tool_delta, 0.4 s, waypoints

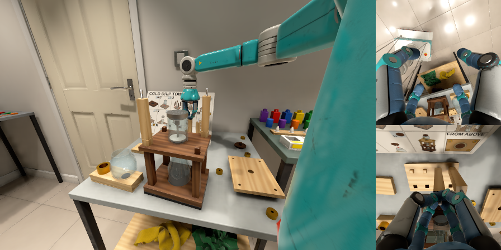R 9 163 565, -1 100 0, 54 1 -84, 0, tips 0 -3 121, 5 0 122, 0 9 122, -6 0 122. L -382 -43 -189, 0 100 0, -98 0 -18, 77, tips 0 45 123, 45 0 123, 0 -46 123, -46 0 123. Base. Head -50 20. Camera 335, 0 34 94, 100 0 0

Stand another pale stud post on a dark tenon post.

R468517431500500502500t500527475i462500457m500461458r539500457 L500500500500500500501t500500500i500500500m500499500r500500500 B500500500
